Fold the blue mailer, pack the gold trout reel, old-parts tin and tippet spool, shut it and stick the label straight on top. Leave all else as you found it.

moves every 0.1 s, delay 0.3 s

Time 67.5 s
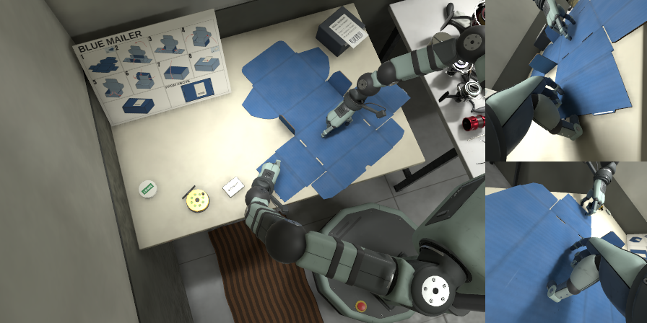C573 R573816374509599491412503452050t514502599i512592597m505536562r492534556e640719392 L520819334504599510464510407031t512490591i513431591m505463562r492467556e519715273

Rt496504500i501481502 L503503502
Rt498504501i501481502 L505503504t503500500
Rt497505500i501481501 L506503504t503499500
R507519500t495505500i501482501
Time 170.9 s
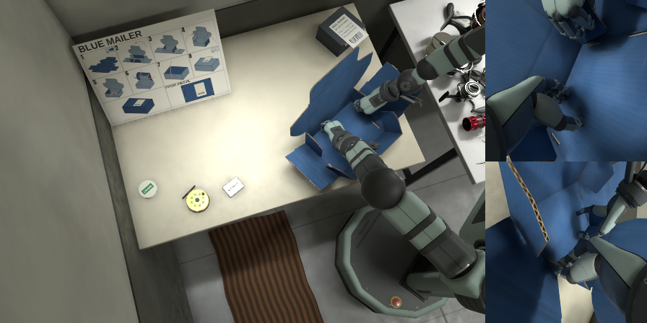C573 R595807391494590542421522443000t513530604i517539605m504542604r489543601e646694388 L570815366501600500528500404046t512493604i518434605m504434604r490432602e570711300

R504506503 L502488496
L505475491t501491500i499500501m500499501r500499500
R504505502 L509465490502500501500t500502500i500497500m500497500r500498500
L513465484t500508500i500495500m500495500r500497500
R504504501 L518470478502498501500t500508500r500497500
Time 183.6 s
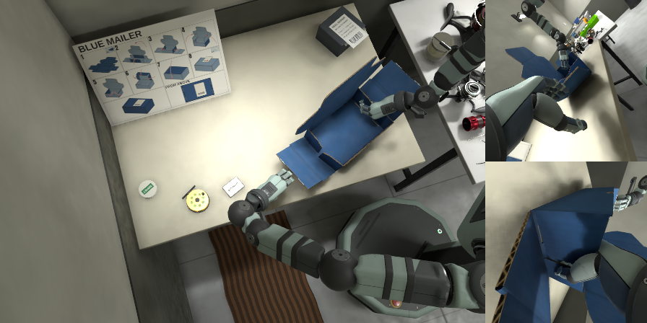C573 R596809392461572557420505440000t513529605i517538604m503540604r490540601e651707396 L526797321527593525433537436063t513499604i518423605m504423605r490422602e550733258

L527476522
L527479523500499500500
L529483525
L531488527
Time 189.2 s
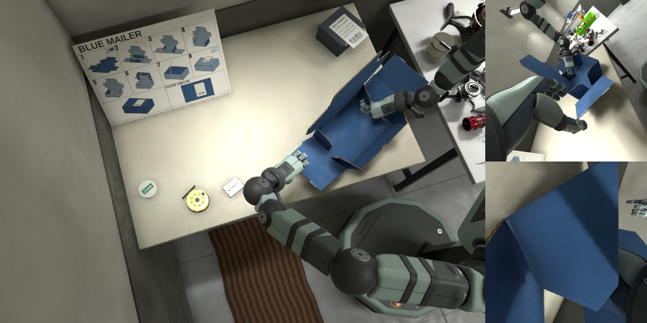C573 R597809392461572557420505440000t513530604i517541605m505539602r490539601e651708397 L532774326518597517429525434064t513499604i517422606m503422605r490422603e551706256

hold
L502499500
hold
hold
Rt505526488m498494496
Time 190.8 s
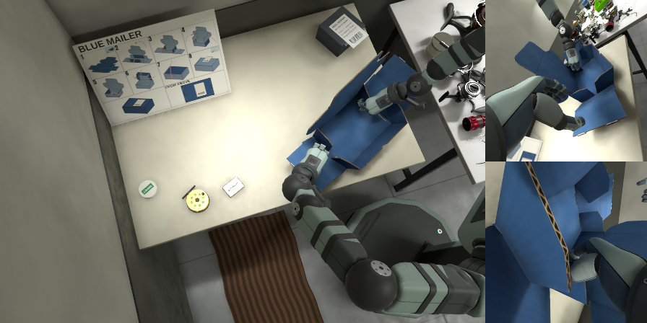C573 R596810392478588542421510439000t514529604i517540605m506538601r490539601e649699392 L549773332510599514453517414050t513491604i517428605m503428605r490427603e555691250

R509501505499502493500 L536507512498481501500
R510502505501502495500 L537513513498481501500
R510502504502501496500t505526488i499485492m498492495 L537517513499481501500
R507502503 L538519514499481500500
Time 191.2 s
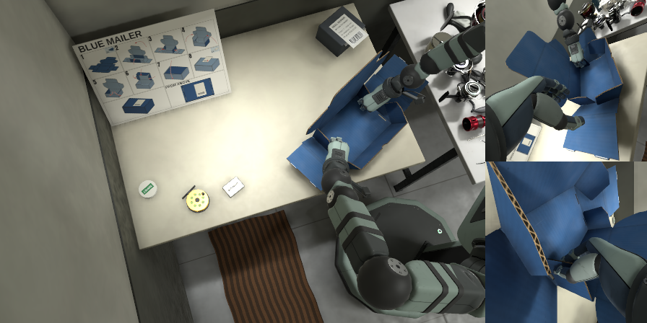C573 R598810394494593536422518440000t515529605i517539604m506539601r490539601e647696390 L564774336503599510478511403050t513492604i517429605m503429605r490428602e559684252

L538519514499481500500
L538519514499481500500
L537520513500481500500
L531521508502483501500
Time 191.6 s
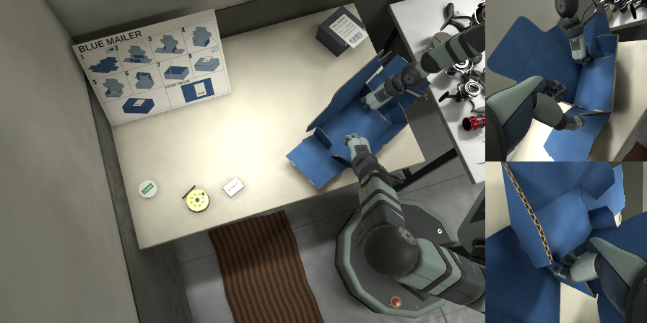C573 R602810395499593537422523442000t514529604i517539604m505540602r490539601e646694389 L579781341500600508506508400050t513492604i517429605m503429605r490428602e563682268

L523522503504485502500
L514523500505487502500e524525539
L505524499506490503500e511534529
L499524500506493503500e498538518
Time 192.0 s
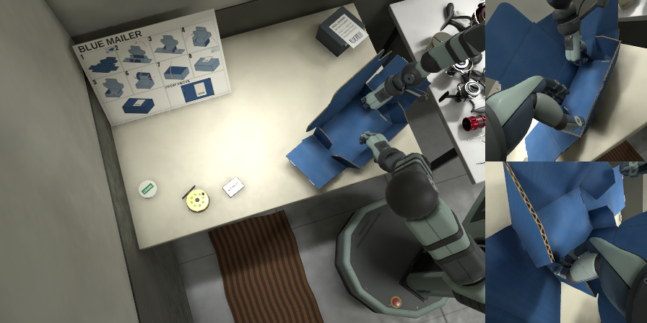C573 R602810395499593537422523442000t514529604i517539604m505540602r490539601e646694389 L594790346497600508532508406050t513492604i517429605m503429605r490428602e576684293

L496523503504495502500e491537509
L496515502502497501500
hold
hold
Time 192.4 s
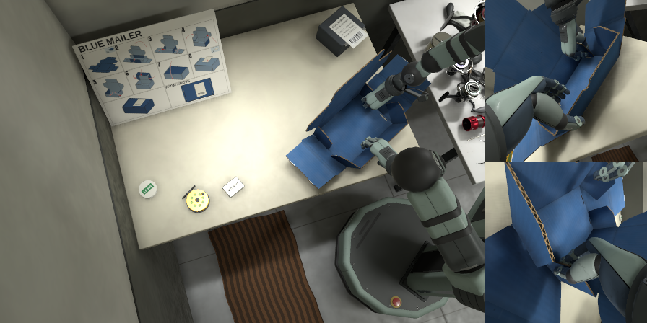C573 R602810395499593537422523442000t514529604i517539604m505540602r490539601e646694389 L598800347492599515545517412050t513492604i517429605m503429605r490428602e582697306

hold
Rt507526488i499485492r500498499
hold
L499500498
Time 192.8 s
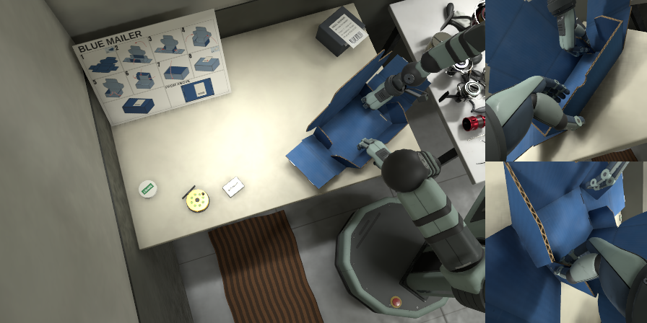C573 R602810395499593537422523442000t514529604i517539604m505539602r490539601e646694389 L597804348491598516547519414050t513492604i517429605m503429605r490428602e581703307

hold
hold
hold
L500499502500501500500t500496500i500503500m500504500r500503500
Rm500491494 L500499504501502500500t500495500i500505500m500505500r500505500
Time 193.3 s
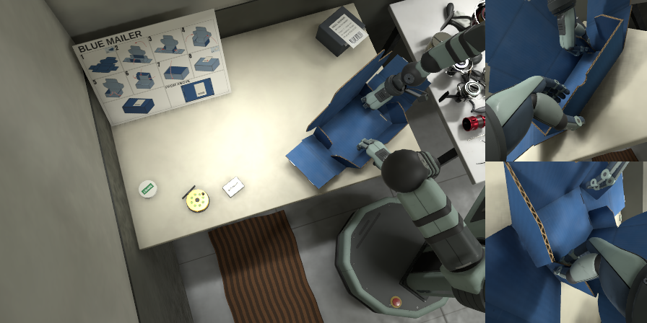C573 R602810395499593537422523442000t514529604i517539604m505539602r490539601e646694389 L596804348491598516547519414050t513492604i517429605m503429605r490428602e580703307

Lt500495500m500505500
Lt500496500i500505500m500505500r500505500
Rm501494496 L501499499t500496500i500505500m500505500r500505500
Lt500496500i500505500m500505500r500505500
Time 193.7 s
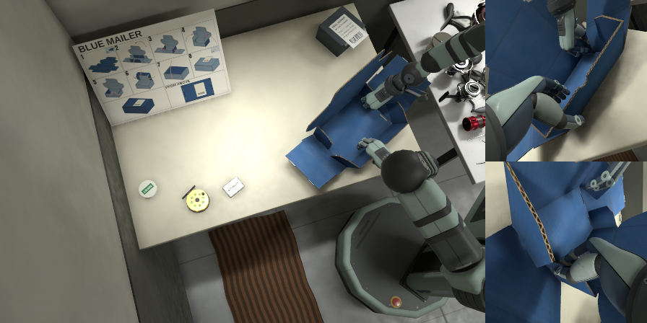C573 R602810395499593537422523442000t514529604i517539604m504539601r490539601e646694389 L596804349491598517546519413045t513489604i517432606m503432605r490431603e580703306

Rm501495497 Lt500496500i500506500m500505500r500506500
Lt500496500i500506500m500505500r500506500
Lt500496500i500506500m500505500r500506500
L501500498t500496500i500506500m500505500r500506500
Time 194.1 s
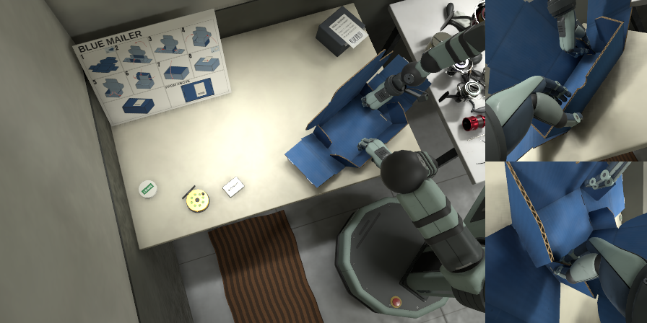C573 R602810396500593537422523442000t514529604i517539604m503539601r490538600e646694389 L596804349491598517546519413034t513485604i517438606m503438605r490437603e580703306

Lt500496500i500506500m500505500r500506500
Lt500496500i500506500m500506500r500506500
Lt500495500i500506500m500506500r500506500
Lt500495500i500506500m500506500r500506499
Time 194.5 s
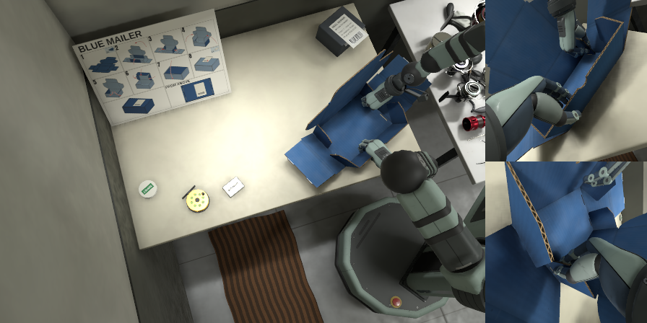C573 R602810396500593537422523442000t515529604i517539604m503539601r490538600e646694389 L596804349491598517546519413023t513480605i517445606m503444605r490444603e580703306

Lt500495500i500507500m500506500r500506499
Lt500495500i500506500m500506500r500506500
Lt500495500m500505500
hold
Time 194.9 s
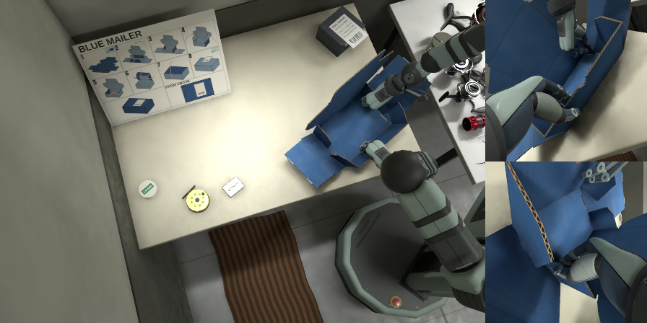C573 R602810396500593537422523442000t515529604i517539604m503539601r490538600e646694389 L596804349491598517546519413010t513475605i517452606m503451606r490452602e580703306

Lt501489496i499508497m500503498r500504500
Rt505526489m502494497 Lt503474487i498517492m501506495r500504500
Lt505464477i498525486m501510493
Li497526485
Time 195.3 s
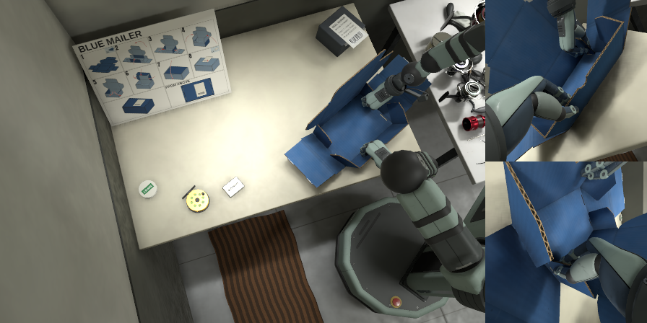C573 R602810396500593537422523442000t515529604i517539604m503539601r490538600e646694389 L596804349491598517546519413002t513471605i518456606m503457606r490458602e580703306

L501499500499499500500t504466479
L498500503497493498500t503466479i497527485r500501499
L495501506495487497500
L492503509494486496500i497526485r501507496
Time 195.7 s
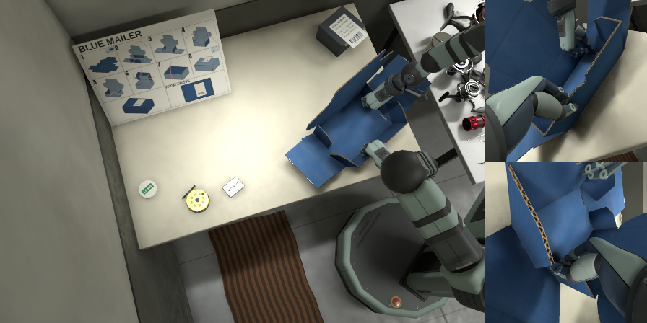C573 R602810395500593537422523442000t514529605i517539604m503539601r490538600e646694389 L596804349491598517546520413000t515467603i518457606m504459604r490461603e580703306

L491504510494488496500
L493504506496493497500t505465478i497523486m500509495
hold
L498505500i498521488m500508496r504508495
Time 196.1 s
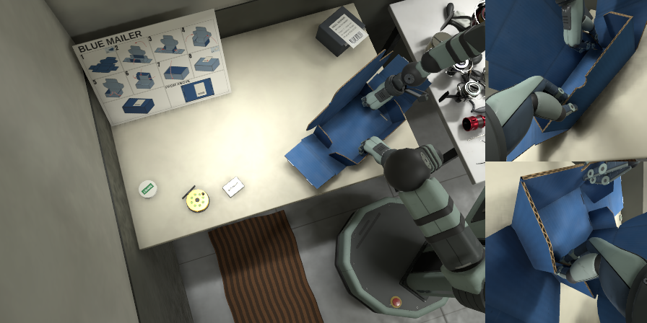C573 R602810396499593538422523442000t514529605i517539604m502539602r490538600e646694389 L594803351493599511558513420000t513468604i518459605m504459604r489460603e582703308

L498505500500499500500
hold
Rt504526489m502494496
L499505500
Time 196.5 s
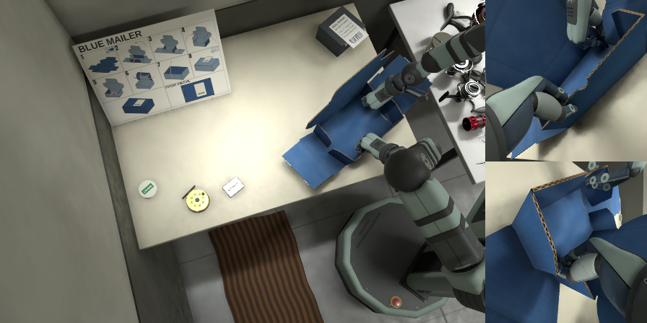C573 R602810396500593538422523442000t514529605i517539604m503539601r490538600e646695389 L593803353495600507563509423000t513469604i518460605m504460604r488461603e581703307

L498505501
L497504502499499500500
L496504503
L495505504499499499500
L495505504499499499500
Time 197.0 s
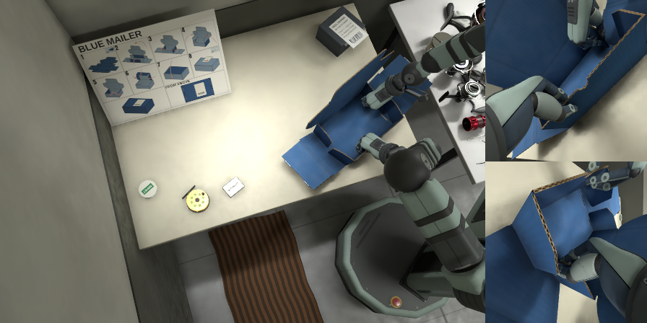C573 R602810396500593538422523442000t514529605i517539604m503538601r490538600e646695389 L593803353495600507563509423000t513469604i517460605m506460604r489460602e581703307

L495504504499499499500
L496504503m498509495r503510495
Rm502493495 L497504502499499500500
hold
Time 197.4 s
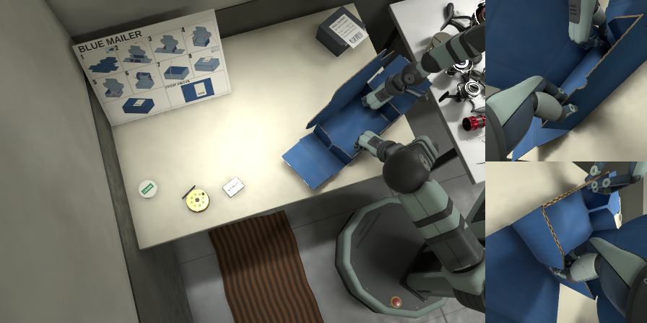C573 R602810396500593538422523442000t514529605i517539604m503538601r490538600e646695389 L591803355496600505564507423000t513469604i517460605m506460604r489460603e580703306

hold
R502500500503500506500
R504500501506500512500 Li498520488m498510494r503511494
R506500501508500514500
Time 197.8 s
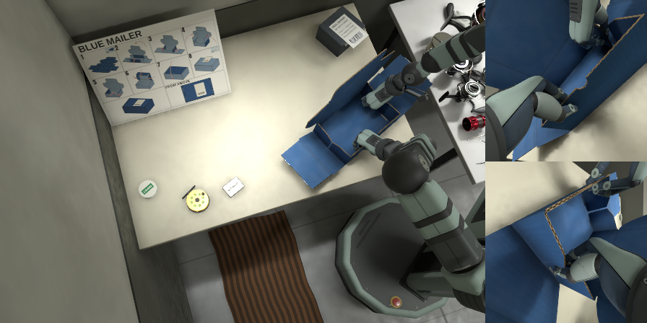C573 R602810396500593538422523442000t514529605i517539604m503538601r490538600e646695389 L591803355497600504564505424000t513469604i517460605m506460604r489460603e580702306

R506499501508500515500 Lt506463477m499509494r504512493
R505500500507498515500t505525489m501491494 Lt507463477i498519489m500507496r505513492
R504500499506496515500 Lm501506497
R503500498506495515500 Lm501505498r504512493
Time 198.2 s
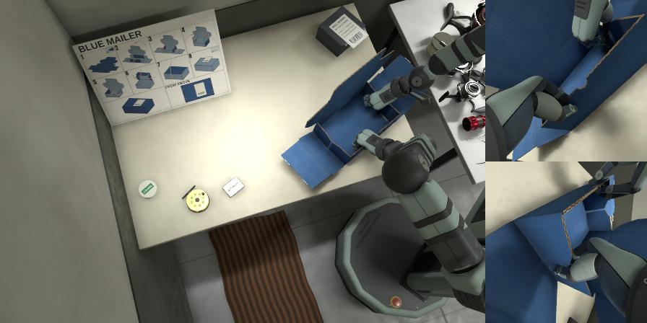C573 R603810396487589544419517443000t514529605i517539604m503539602r490539601e650696392 L591803355497600504564505424000t512470604i517461604m504460604r487460603e580702306

R503500498506495515500 Lm501506497r502511493
R502500499504497510500m500490493r501496498 L499505500m501507496
Lm501507496r504513493
Lt507464478m500508495r503512493
